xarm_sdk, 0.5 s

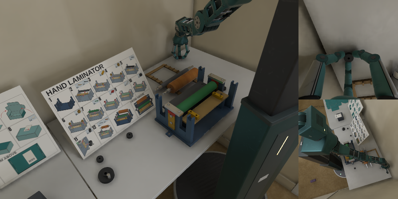R 627 -92 18, 0 0 -100, -92 40 0, 25, tips 0 -19 152, 18 11 153, -19 11 153. Base. Camera -386 527 695, 70 -27 -66, -41 -91 -7
arm.set_servo_cartesian([626.8, -91.6, 17.6, 179.9, -0.1, -113.3])
arm.set_gripper_position(143)
arm.move_thumb(0.0, -19.2, 152.4)
arm.move_index(18.4, 10.6, 153.0)
arm.move_middle(-18.9, 10.9, 153.0)
base.move(0.0, 0.0, 0.0)

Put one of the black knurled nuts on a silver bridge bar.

arm.set_servo_cartesian([626.7, -91.6, 17.9, 179.9, -0.1, -113.3])
arm.set_gripper_position(36)
arm.move_thumb(0.0, -9.7, 147.9)
arm.move_index(4.7, 2.2, 145.3)
arm.move_middle(-5.3, 3.3, 146.0)
base.move(0.2, 0.0, 0.0)
